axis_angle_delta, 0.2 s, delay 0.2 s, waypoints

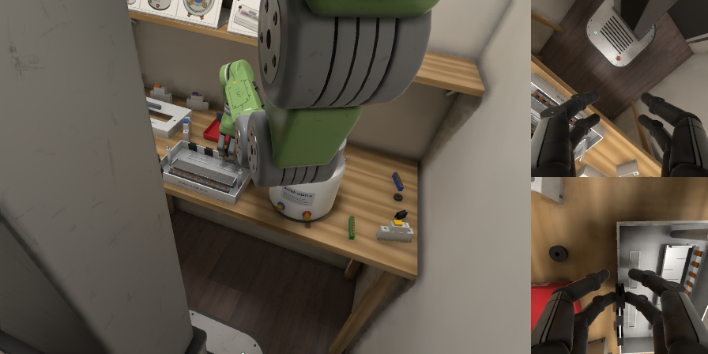R 497 88 827, -3 4 -100, -100 -1 3, 25, tips 19 -21 146, 18 20 147, -18 12 144, -18 -11 145. L 193 190 918, 0 0 -100, -71 71 0, 58, tips 18 37 146, 18 -37 147, -18 -37 146, -18 37 147. Base. Camera -196 -233 1442, 70 20 -68, 35 -93 8

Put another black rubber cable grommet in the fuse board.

right position: -0.1 -0.1 -1.5; rotation: -1.00 0.04 0.00 2.3; gripper: 2.6; thumb: 0.0 0.0 0.0; index: 0.0 0.0 0.0; middle: 0.0 -1.7 -0.7; ring: 0.0 1.7 -0.8
left position: 0.0 0.1 0.0; rotation: -0.02 1.00 -0.08 0.1; gripper: 5.8; thumb: 0.0 0.0 0.0; index: 0.0 0.0 0.0; middle: 0.0 0.0 0.0; ring: 0.0 0.0 0.0
base: 0.0 0.0 0.0
